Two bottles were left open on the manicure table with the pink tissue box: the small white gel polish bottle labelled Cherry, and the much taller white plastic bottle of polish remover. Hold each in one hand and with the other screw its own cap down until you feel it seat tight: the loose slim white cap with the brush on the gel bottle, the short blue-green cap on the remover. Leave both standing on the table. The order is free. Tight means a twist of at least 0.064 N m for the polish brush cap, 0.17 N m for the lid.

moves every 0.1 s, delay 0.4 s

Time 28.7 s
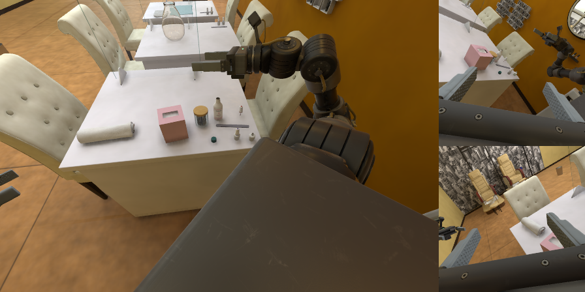C551 R483555371402511518520521596110e587596351 L394579292560511579576461448110e372598184

hold
R500502500 L500502500
R500507500e500507500 L500507500e500507500
R500515500e500515501 L500515500e500515500
R500521500e500522500 L500522500e500522500
R500526500e500526498 L500526500e501524499
R500527500e500527497 L500527500e501524499
R500524500e500524499 L500524499e501523499
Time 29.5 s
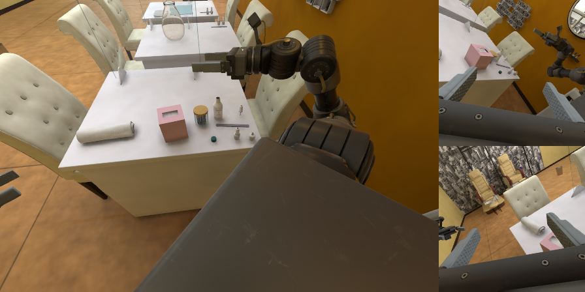C551 R483555371402511518520521596110e587595350 L394579292560511579576461448110e372598184

R500522500e500522500 L500522499e500522500
R500521500e500521501 L500521500e500522500
R500521500e500521500 L500521500e500522500
R500521500e500521500 L500521500e500521500
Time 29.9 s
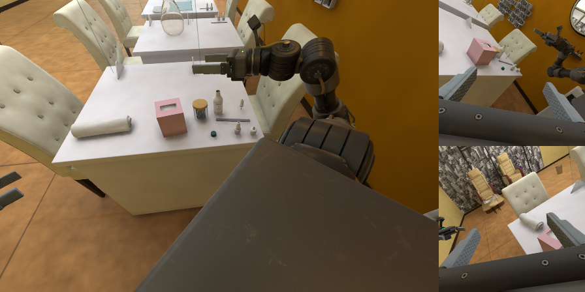C551 R483556371402511518520521596110e587596350 L394581292560511579576461448110e372598184

R500520500e500520500 L500520500e500521500
R500520500e500520501 L500519500e500520500
R500518500e500518502 L500517500e499519501
R500513499e501514504 L500514500e498517501
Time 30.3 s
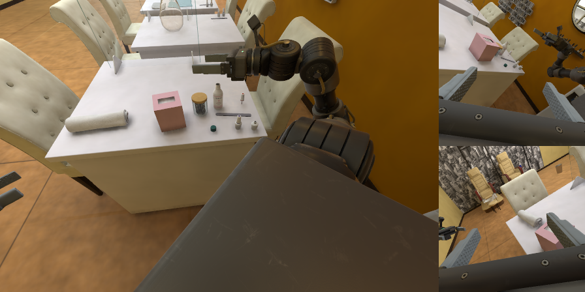C551 R483556371402511518520521596110e587596350 L394581292560511579576461448110e372598184

R500506499 L500507500e499510501
hold
hold
hold
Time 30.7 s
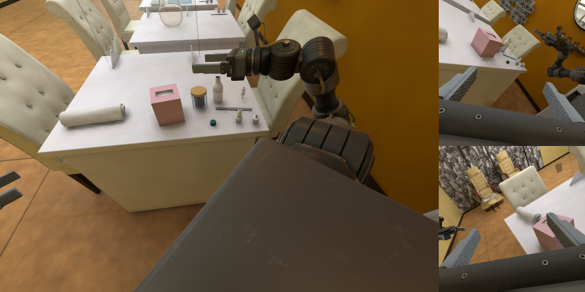C551 R483556371402511518520521596110e587596350 L394580292560511579576461448110e372598184

hold
R511512503500503497460
R523524506500506494460
R535535508500508491460e522512469
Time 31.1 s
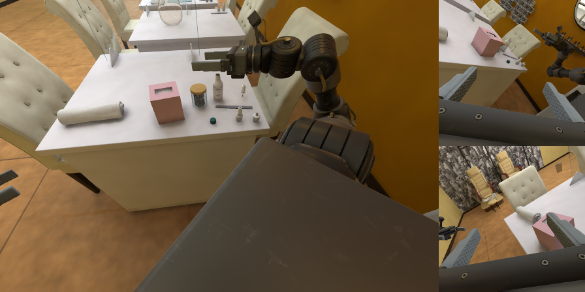C551 R483555371402511518520521596110e587595351 L394579292560511579576461448110e372598184

R543543510500510489460e530510458
R546548510500511488470e534506451
R547549511500512488500e536500447
R547547511500511488500e528500451
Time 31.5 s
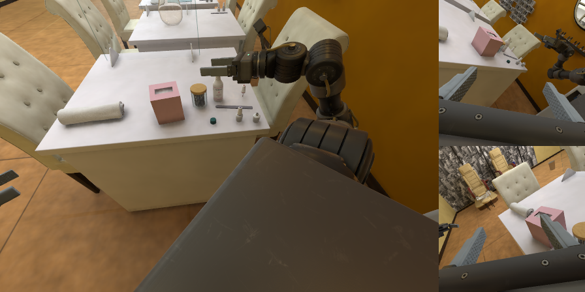C551 R489561372404517523526520595083e589598347 L394579292560511579576461448110e372598184

R549548511499512487500e520503455
R548547511498512488500e518498457
R547548510498512488500e514498460 L500500500
R548548510498512488500
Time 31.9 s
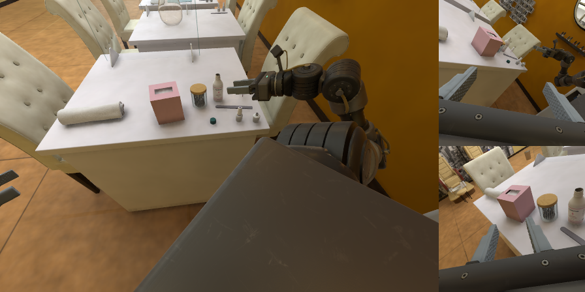C551 R509581377413532538544514589046e602601327 L394579292560511579576461448110e372598184

R546546509498511488500
R539538508498509490500
R529528506498507493500
R516515503498504496500
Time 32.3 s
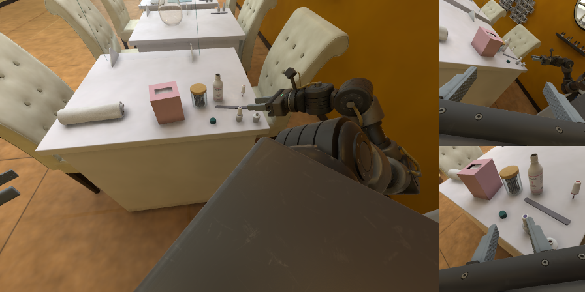C551 R529601382428547550560506580046e610601308 L394579292560511579576461448110e372598184

R505505501499502498500
hold
hold
hold
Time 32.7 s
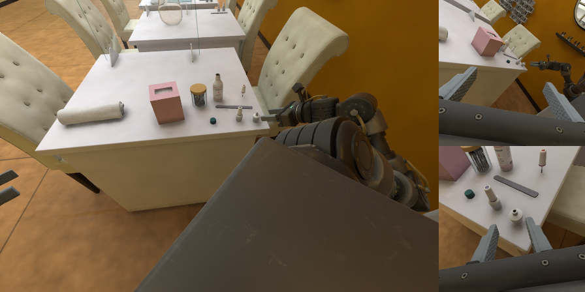C551 R544616385440557557569501572046e610604298 L394579292560511579576461448110e372598184

hold
R494506506
R488512513
R485515517
R485515517
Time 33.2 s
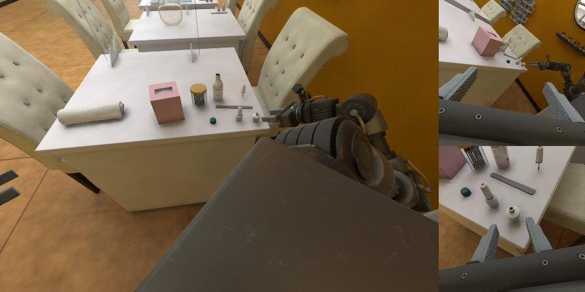C551 R545616385442558557570500571046e611604298 L394579292560511579576461448110e372598184

R487513514
R490510510500500500460
R494506505500500500460
R498502501500500500460
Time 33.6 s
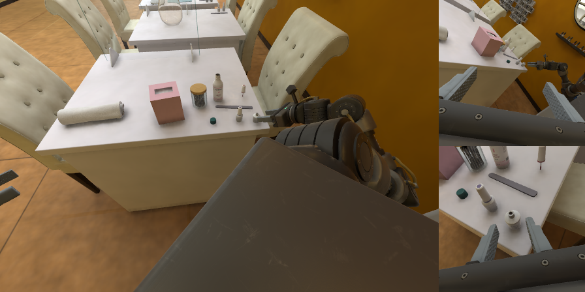C551 R541620389441558557570500572046e608607302 L394579292560511579576461448110e372598184

R500500499500500500469
R500499500
R499491501
R498480502
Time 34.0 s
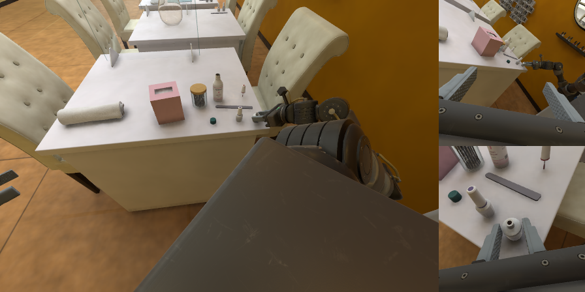C551 R536625394441558557570500572031e604610307 L394579292560511579576461448110e372598184

R497474502
R496472503
R495473504
R495476505
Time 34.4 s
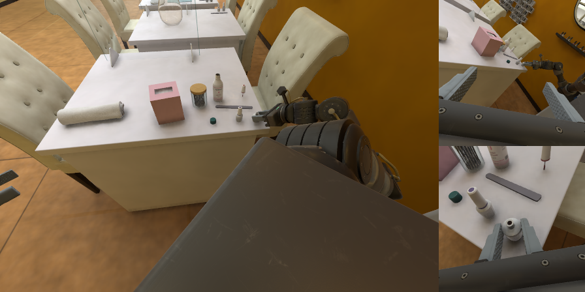C551 R536623394441558557570500572030e605609307 L394579292560511579576461448110e372598184

R497486503
hold
hold
R496487499e507484505 L509505510501499501460
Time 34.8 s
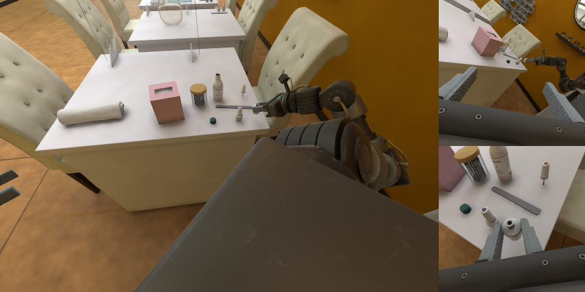C551 R534612395441558557570500572030e608601315 L394579292560511579576461448110e372598184

R490476497500498500500e511472512 L519511521502497503460
R475479493500495500500e505476521 L529516531503496504460
R461490489500492500500e495487526 L534519537504495505460
R446496486501490500500e489489533 L538522542504495505460
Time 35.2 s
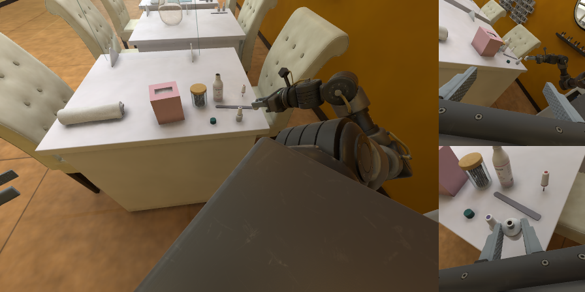C551 R534609396441558557570500572030e609599317 L394579292560511579576461448110e372598184

R439498484500488500500 L539522543504494505467
R436499482500488501500 L539522542505494505500
R436500481500488501500 L538521541505494506500
R434504480500487500500 L539522542505494506500
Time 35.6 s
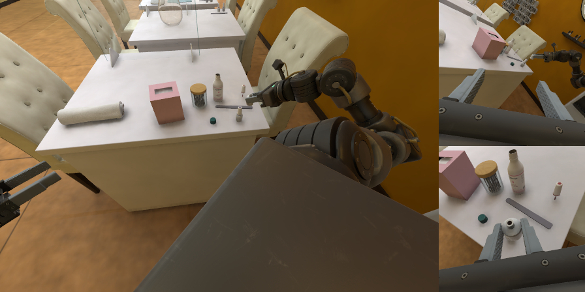C551 R524601393438558553565500576030e610590326 L405585304555511583581468450079e377606193

R436508481500487500500e471461547 L539521542505494505500
R444513484500488501500e472453540 L535520539504495504500
R452517485500490501500e468440538 L532518535504495504500
R459519487500492501500 L531517534504495504500
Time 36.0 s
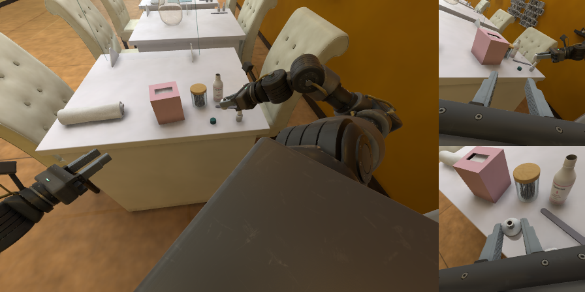C551 R497601386430557542552500586030e602582344 L421594322548510587586477455046e389616206

R466518490500493500500 L535519537505495505500
R475514494500495500500 L537521541505494505500
R488508497 L537521541505494505500
L537519537505495504500e535500526
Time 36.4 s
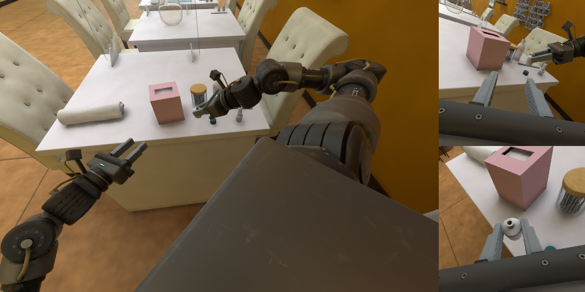C551 R473607378424558530537500593030e589560363 L436603339541507591591486460046e403623218

R501499500 L529515530504495504500e520494522
L517510519503496503500e508492516
L507505509
L501502502
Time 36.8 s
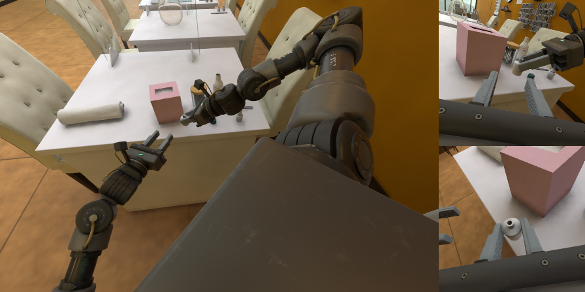C551 R462613375422558524530500595030e571541373 L452611355534503594594495466046e420626230

hold
hold
hold
hold
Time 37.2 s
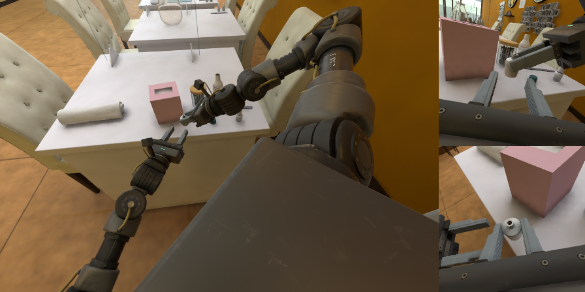C551 R462612375422558524530500595030e571541373 L460615365530500595595500470046e426624237

Le490495502
Le480489504
Le477485506
Le478483506
Le480482507
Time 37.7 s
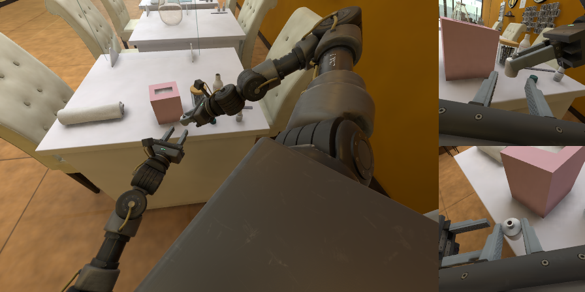C551 R462612376422558525530500595030e571541373 L460616365530500596596500470046e426624237

L502499504e488484510
L504500513e501488515
L507500521
L509499525
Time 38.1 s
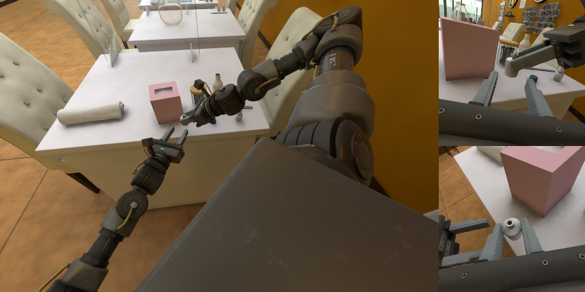C551 R462612376422558525530500595030e571541373 L460616365529500596596500471046e417618239

L509499523e517486521
L507500519e513486519
L504499514500500500460e509488514
L502500507500500500460
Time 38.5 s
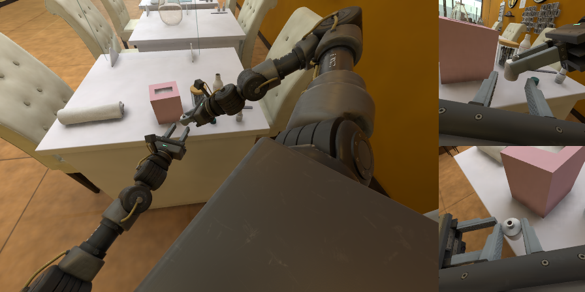C551 R462612376422558525530500595030e571541373 L462616370530500596596500470046e416612245

L500500501500500500460
L500500499500500500464
L500499499
hold
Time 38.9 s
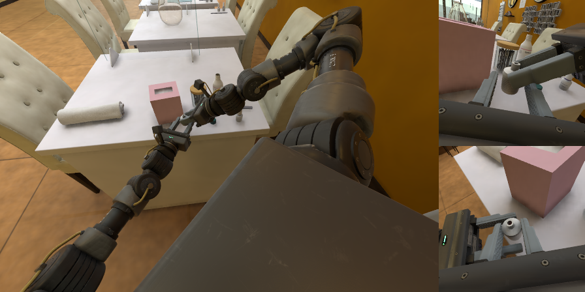C551 R462612376422558525530500595030e571541373 L465615378530500595595500470046e422607253

hold
hold
R499500500500499500514
hold
hold
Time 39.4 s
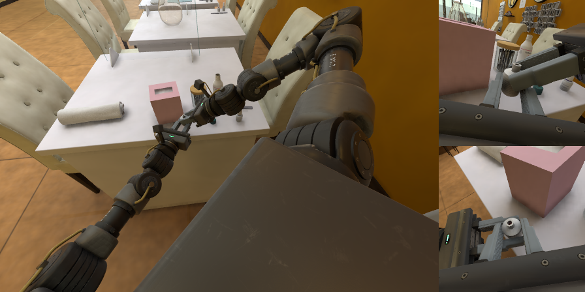C551 R462612375422558524530500595030e571541373 L465616379530500595595500470028e423607253

hold
R506495498
R517487495
R526483496500499499496
R531486505499497495500e540563472
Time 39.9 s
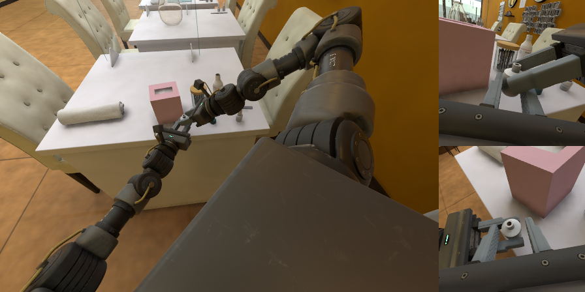C551 R462612376422558524529500596044e571541373 L465616378530500595595500470028e422607253

R534492517498494490500e521540481
R538500534497491484500
R540503545496488480500
R542503550496487478500
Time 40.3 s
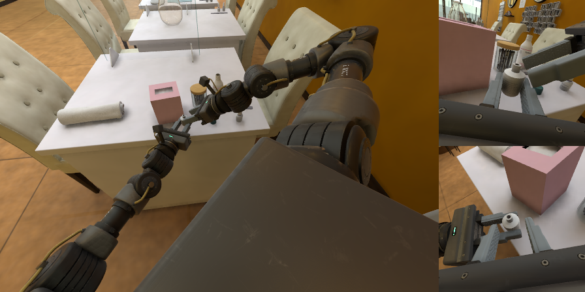C551 R468608375422558523529500596044e584553367 L465616379530500595595500470028e423607253

R543503551497487477500
R543503551499487477500
R543502552500486477500
R544502553501486477500
